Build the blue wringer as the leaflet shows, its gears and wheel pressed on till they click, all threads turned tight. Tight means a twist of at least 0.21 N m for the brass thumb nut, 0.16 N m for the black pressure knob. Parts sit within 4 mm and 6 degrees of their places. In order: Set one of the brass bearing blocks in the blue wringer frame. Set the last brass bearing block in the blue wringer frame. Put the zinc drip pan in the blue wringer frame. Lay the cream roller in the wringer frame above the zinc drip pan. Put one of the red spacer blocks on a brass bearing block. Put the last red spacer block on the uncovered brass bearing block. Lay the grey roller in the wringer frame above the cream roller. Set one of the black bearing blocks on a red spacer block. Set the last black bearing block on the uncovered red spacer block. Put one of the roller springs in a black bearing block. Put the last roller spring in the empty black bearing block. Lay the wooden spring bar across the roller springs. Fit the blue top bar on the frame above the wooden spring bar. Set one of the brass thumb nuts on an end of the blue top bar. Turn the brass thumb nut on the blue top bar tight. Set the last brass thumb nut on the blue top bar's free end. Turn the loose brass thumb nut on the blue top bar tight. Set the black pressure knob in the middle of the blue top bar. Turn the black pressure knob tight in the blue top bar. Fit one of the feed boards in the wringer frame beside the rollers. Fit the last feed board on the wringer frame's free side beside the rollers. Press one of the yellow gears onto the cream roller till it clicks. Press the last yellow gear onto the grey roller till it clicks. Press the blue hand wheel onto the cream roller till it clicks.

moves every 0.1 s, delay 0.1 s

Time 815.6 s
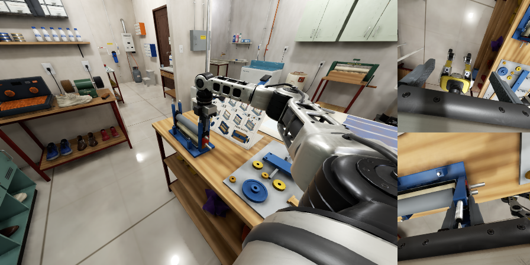C534 R503587382501600500560500420019e558537335 L435494293500600500577500564110e436472229 E460534

R500500500500500500511
hold
hold
hold
R500496500
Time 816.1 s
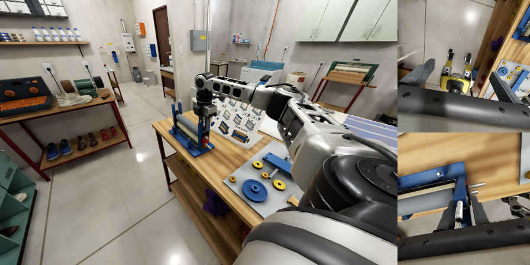C534 R503587382501600500560500420030e558537335 L435494293500600500577500564110e436472229 E460534

R500489500
R500478500e500491501
R500468500e499486499
R500461500500501500500
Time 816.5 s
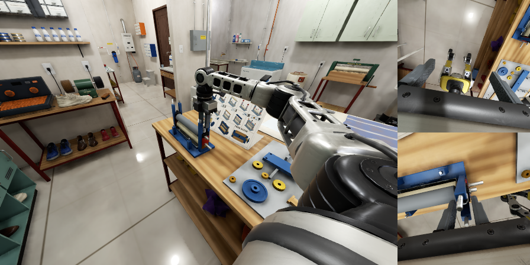C534 R503581382500600500560500420030e558536335 L436494293500600500577500564110e436472229 E460534

R500459500
R500465500
R500475500
R500486500
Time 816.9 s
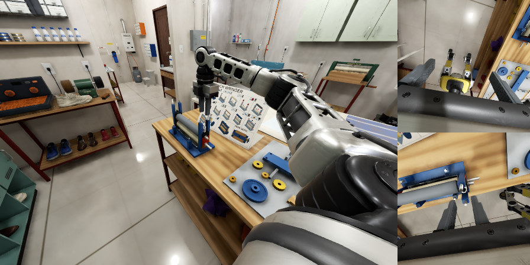C534 R503565382500600500559500419030e556529336 L435494293500600500577500564110e436472229 E460534

hold
R500499500
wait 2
B498500500
B493500500
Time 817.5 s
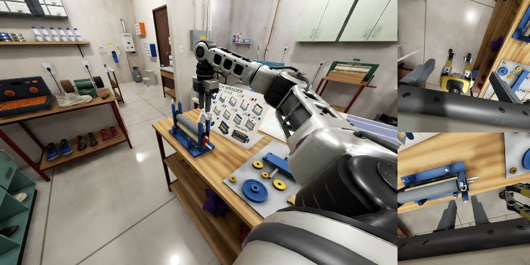C534 R503562382500600500559500419030e555528336 L436494293500600500577500564110e436472229 E460534

B486500500
B478500500
B471500499
B464500499
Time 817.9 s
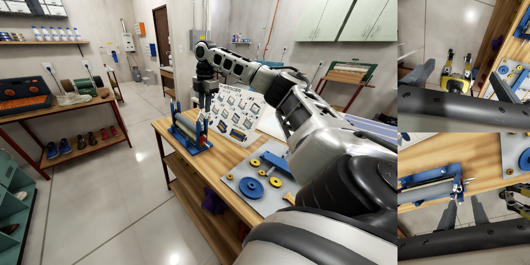C534 R503563382501600500559500419030e555528336 L435494293500600500577500564110e436472229 E460534

B457500499
B451500500
B446500499
B441500499
